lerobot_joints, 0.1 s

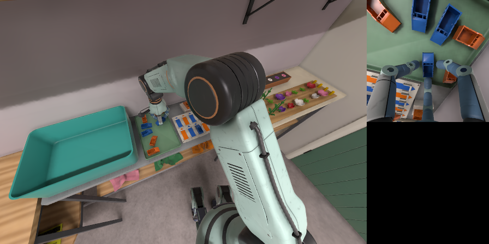R joints -33 33 83 -7 55 28, 459 310 31, 0 0 -100, 99 16 0, 41, tips 0 -28 147, 25 14 147, -25 15 146. Torso joints 174. Camera 50 206 592, 56 -3 -83, -6 -100 0
{"j1.pos": -33.3, "j2.pos": 33.2, "j3.pos": 82.8, "j4.pos": -7.4, "j5.pos": 54.9, "j6.pos": 28.0, "grip.pos": 29, "thumb_x.pos": 0.0, "thumb_y.pos": -28.3, "thumb_z.pos": 147.0, "index_x.pos": 24.7, "index_y.pos": 14.3, "index_z.pos": 147.0, "middle_x.pos": -25.0, "middle_y.pos": 14.6, "middle_z.pos": 146.3, "t1.pos": 174.3}

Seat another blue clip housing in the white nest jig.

{"j1.pos": -33.2, "j2.pos": 33.5, "j3.pos": 82.7, "j4.pos": -7.4, "j5.pos": 54.6, "j6.pos": 27.9, "grip.pos": 24, "thumb_x.pos": 0.0, "thumb_y.pos": -24.8, "thumb_z.pos": 146.0, "index_x.pos": 20.7, "index_y.pos": 11.8, "index_z.pos": 145.5, "middle_x.pos": -21.5, "middle_y.pos": 12.6, "middle_z.pos": 145.8, "t1.pos": 174.3}
